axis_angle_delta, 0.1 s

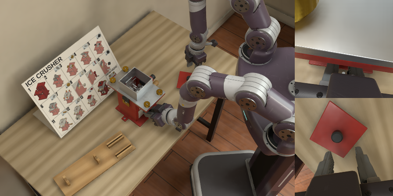R 262 -320 83, 0 0 -100, 48 -88 -1, 44. L 484 -121 40, 58 -57 -59, -70 -72 1, 21. Base. Camera 546 708 1364, -4 -56 -83, -100 7 0

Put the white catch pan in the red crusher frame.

right position: 0.2 0.9 0.3; rotation: 0.68 0.73 0.05 0.1; gripper: 6.2
left position: 0.2 -0.1 0.1; rotation: 0.03 -1.00 -0.02 0.4; gripper: 3.6
base: 0.0 0.0 0.0
